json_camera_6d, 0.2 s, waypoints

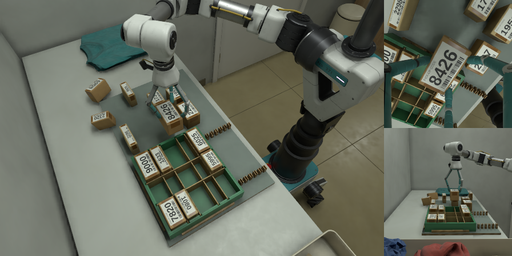R -74 -61 905, 3 59 81, 87 -41 27, 75, tips 0 -43 201, 38 23 200, -37 23 200. Base. Camera 875, -1 -57 -82
{"arm": {"position": [-0.074, -0.061, 0.905], "rotation": [-0.493, -0.695, 0.523, 0.870, -0.413, 0.271], "gripper": 0.075, "thumb": [0.000, -0.043, 0.201], "index": [0.038, 0.023, 0.200], "middle": [-0.037, 0.023, 0.200]}, "base": [0.000, 0.000, 0.000]}

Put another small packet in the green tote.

{"arm": {"position": [-0.061, 0.001, 0.858], "rotation": [-0.496, -0.714, 0.494, 0.868, -0.408, 0.283], "gripper": 0.060, "thumb": [0.000, -0.020, 0.197], "index": [0.024, 0.007, 0.197], "middle": [-0.024, 0.007, 0.196]}, "base": [0.000, 0.001, 0.000]}
